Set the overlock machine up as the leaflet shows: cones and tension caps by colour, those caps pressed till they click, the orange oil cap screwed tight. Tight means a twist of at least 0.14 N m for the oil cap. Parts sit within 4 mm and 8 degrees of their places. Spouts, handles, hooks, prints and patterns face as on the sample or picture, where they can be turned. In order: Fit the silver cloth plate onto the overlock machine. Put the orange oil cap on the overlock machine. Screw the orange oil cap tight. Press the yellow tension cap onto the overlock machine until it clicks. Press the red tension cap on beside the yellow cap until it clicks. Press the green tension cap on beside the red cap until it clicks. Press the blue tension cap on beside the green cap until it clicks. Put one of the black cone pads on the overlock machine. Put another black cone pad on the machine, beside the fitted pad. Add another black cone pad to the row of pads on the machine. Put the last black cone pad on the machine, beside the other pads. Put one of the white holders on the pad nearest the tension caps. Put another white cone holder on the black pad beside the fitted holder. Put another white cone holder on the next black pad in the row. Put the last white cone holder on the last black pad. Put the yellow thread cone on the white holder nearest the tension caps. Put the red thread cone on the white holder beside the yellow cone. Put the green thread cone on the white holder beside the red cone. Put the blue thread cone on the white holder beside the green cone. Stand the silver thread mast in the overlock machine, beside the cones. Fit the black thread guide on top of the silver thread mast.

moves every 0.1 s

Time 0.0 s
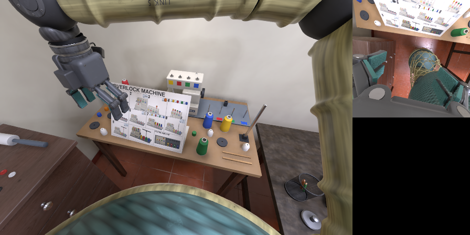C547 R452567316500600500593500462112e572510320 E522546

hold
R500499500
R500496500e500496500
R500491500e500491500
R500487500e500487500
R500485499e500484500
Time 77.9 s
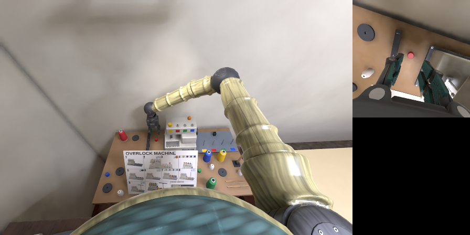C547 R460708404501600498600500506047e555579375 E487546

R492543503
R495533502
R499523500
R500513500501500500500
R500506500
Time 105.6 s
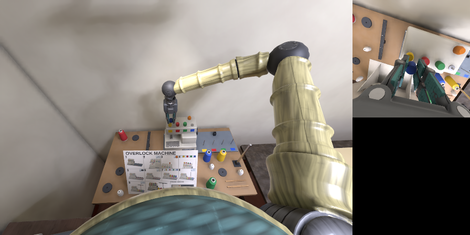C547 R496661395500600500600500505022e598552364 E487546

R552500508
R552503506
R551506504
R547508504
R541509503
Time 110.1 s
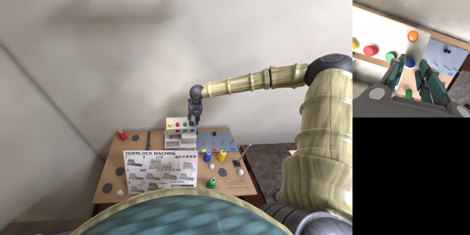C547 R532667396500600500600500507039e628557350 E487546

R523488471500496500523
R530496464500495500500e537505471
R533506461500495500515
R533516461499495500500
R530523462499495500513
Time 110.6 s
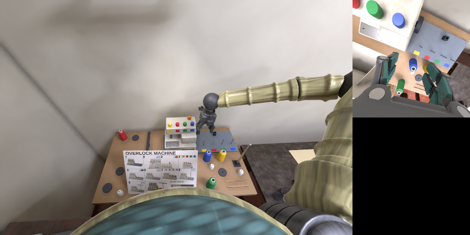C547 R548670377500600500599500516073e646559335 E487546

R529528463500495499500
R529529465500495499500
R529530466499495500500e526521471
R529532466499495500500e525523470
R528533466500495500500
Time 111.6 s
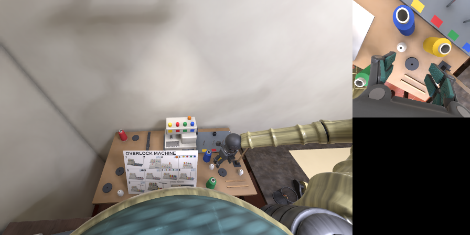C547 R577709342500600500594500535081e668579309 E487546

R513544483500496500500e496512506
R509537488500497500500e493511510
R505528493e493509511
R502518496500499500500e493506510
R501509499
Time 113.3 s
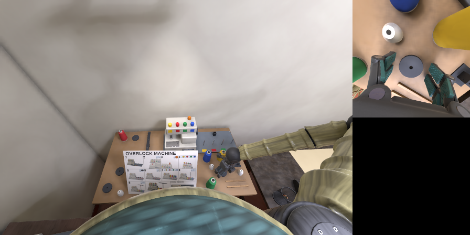C547 R582731337500600500592500539081e663586317 E487546

hold
R500500500
R500500500500500500464
hold
hold
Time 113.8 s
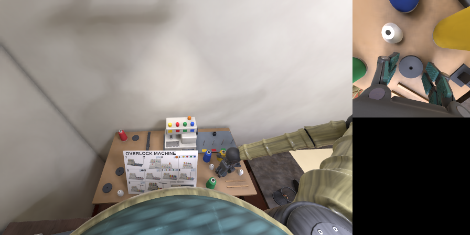C547 R582731337500600500592500539056e663586317 E487546

hold
R500499499
R500491499
R499481500500501500500
R497469504500503500500
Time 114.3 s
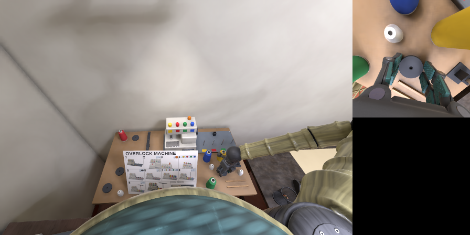C547 R582727337499600500592500539055e665584314 E487546

R495461509500505499500e513490480
R492456514500506499500e511493481
R490455518500506500500
R487458525500507500500
R483465533500507500500
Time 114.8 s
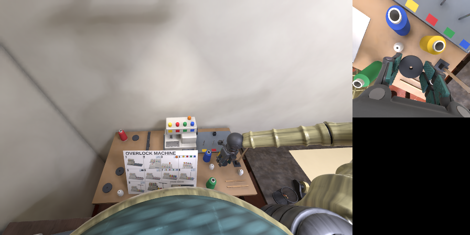C547 R578704346500600501596500528055e669579307 E487546

R479476540499507500500
R478486544500507500500
R478494546500507500500e471489541
R477500546500506500500e471492540
R476507545501506500500e468496540
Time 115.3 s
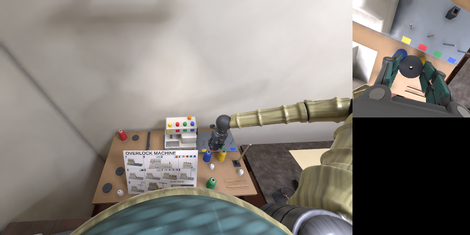C547 R566697370500600499599500516055e656572327 E487546

R477512544501506500500e468499537
R480515540501506500500e468504533
R484517534501505500500e474506526
R489516522501503501500
R495515510
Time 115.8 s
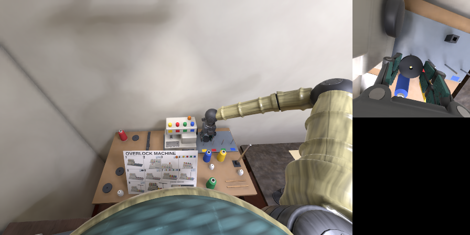C547 R556706389500600500600500506055e640574343 E487546

R499511503501501500500
R500505501
hold
hold
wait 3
R499499499
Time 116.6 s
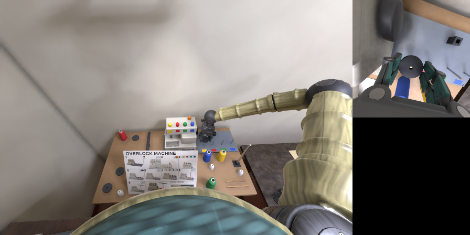C547 R556709390500600500600500505055e638576345 E487546

hold
R500499499
hold
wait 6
R499504500
R499508500
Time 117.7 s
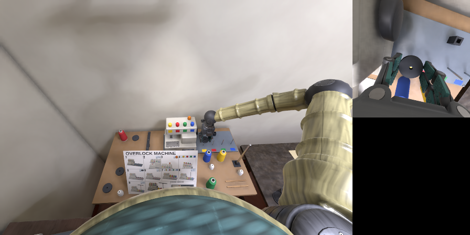C547 R556710390500600500600500505055e638576345 E487546

R499512500
R499516500
R500523500
R500527500
R499528500
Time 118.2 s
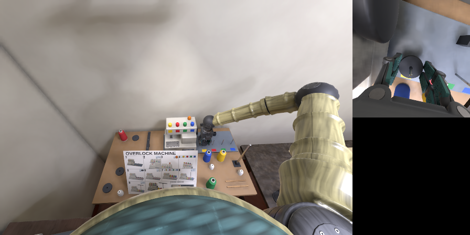C547 R556722390500600500600500505055e634581348 E487546

R499525500
R500516500
R500507499500500500510e498507501
R499502499500500500509e501505499
hold
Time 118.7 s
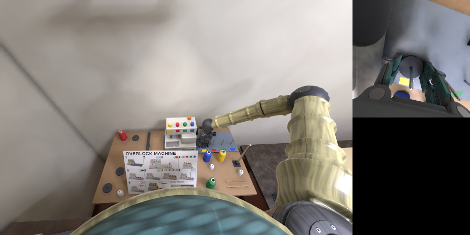C547 R556728390500600500600500505055e631586350 E487546

R500500500
hold
hold
hold
hold
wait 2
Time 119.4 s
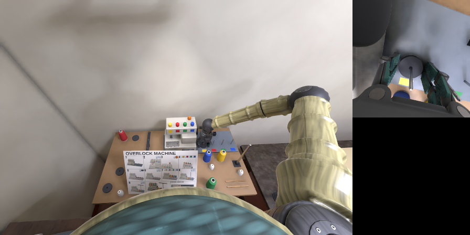C547 R556728390500600500600500505064e631586350 E487546

R499488500
R499475500
R498462499
R497454499
R495448500e515478487
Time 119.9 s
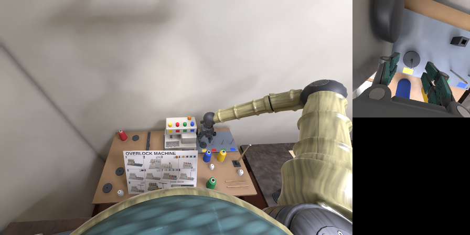C547 R555710391500600500600500505064e636577347 E487546

R495446500
R495445500
R494445500
R493445500
R492445501
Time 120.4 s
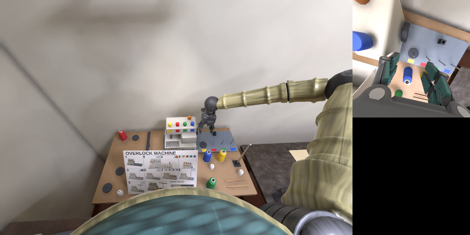C547 R552680391500600501600500505064e643564339 E487546

R487448502e502483495
R478454502500500500503
R464468505
R452484507499500500504
R445495507
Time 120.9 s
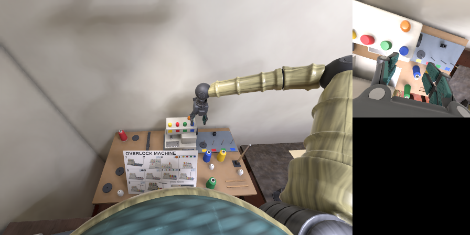C547 R534663393500600500600500505068e636555344 E487546

R445499508
R445499507
R446499507501500500503
R445500507e453501525
R445500507
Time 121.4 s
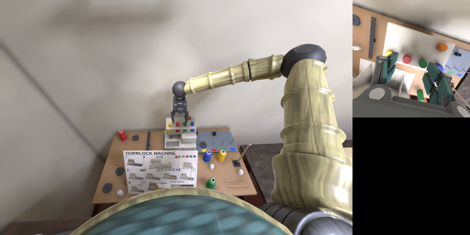C547 R504663397501600500600499505071e609553360 E487546

R445500507
R446500507
R446500507
R447502507
R448508507
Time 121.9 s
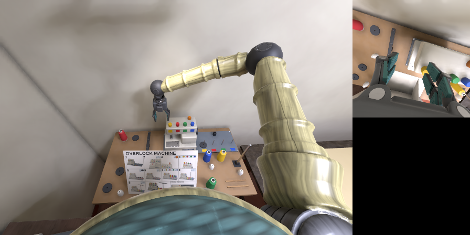C547 R475664401501600500600499505071e582554370 E487546

R450516507
R456527506
R461535506
R463540505
R465541505
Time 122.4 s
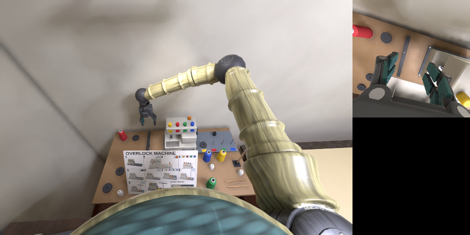C547 R451681404501600500600499505071e556566374 E487546

R465541505
R465541505
R465542505
R466541506
R466541506
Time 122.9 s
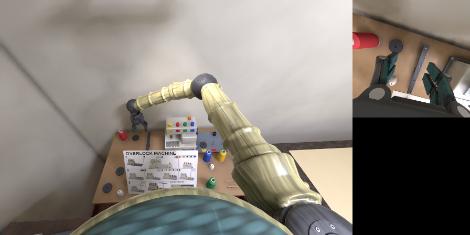C547 R431703407501600500600499505071e533585373 E487546

R466541505
R468540505
R471537505
R481530504
R490523502
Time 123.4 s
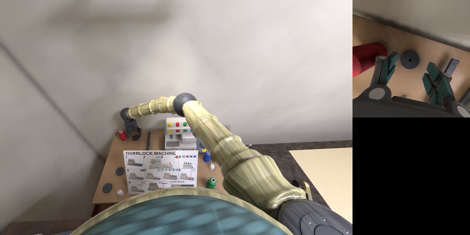C547 R417722409501600500600499505071e513605365 E487546

R498513502
R500506501
hold
hold
hold
hold
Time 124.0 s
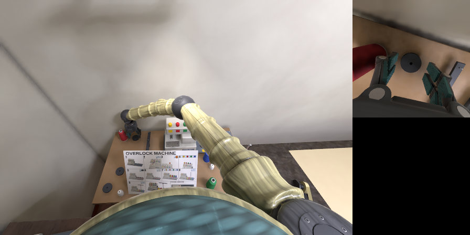C547 R416725409500600501600500505071e511608364 E487546

hold
hold
R500500500
R500500501499500500500
hold
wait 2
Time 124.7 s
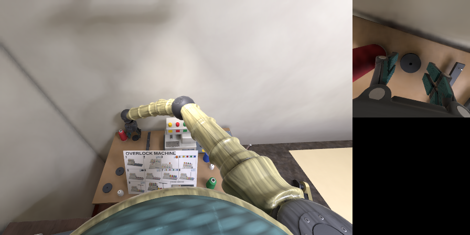C547 R416725409500600500600500505071e511609364 E487546

R500505499
R500510499
R500513499
R499511500
R500507500
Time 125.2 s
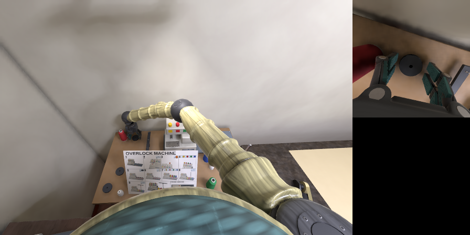C547 R416730409500600500600500505071e509612362 E487546

R500503500
hold
hold
R501500500501500500473
hold
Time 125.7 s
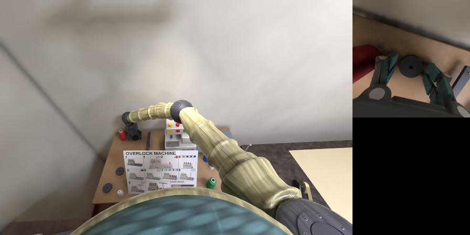C547 R416731409500600500600500505068e509613362 E487546

hold
hold
R500498500
R500491500
R502483498
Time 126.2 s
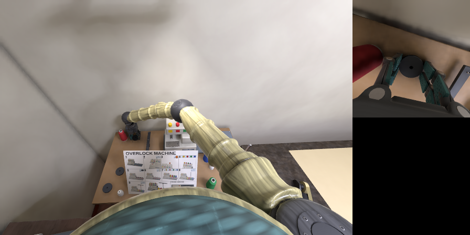C547 R416729409500600501600500505054e510611363 E487546

R509478489
R518477481
R526475475
R530473472
R533472470
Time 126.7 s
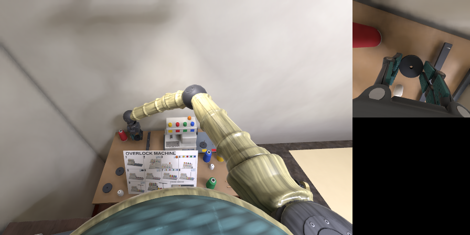C547 R426716399500600502600500505054e525595371 E487546

R534472469
R535473471
R536474472
R537473473
R538473475
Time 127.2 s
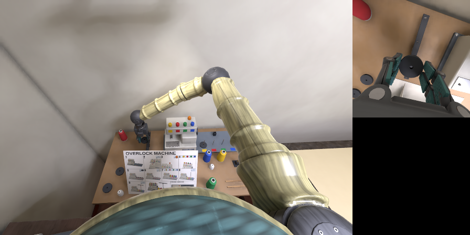C547 R446701383499600501600500505054e546577375 E487546

R539473477
R541475478
R543477479
R545481481
R548486483
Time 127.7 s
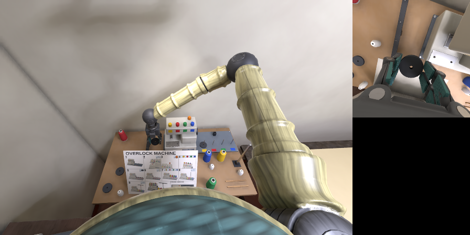C547 R469688372499600501600501505054e569563373 E487546

R550490485
R551494489
R553497492
R553498495
R552498497e550497482
